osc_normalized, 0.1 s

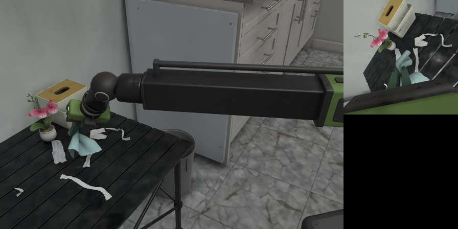R 480 945 633, 44 44 -78, 15 -90 -41, 8. Camera -333 810 1208, 81 -16 -56, -21 -98 -2

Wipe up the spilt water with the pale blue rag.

[0.000, 0.000, -0.051, 0.000, 0.000, 0.000, 0.91]
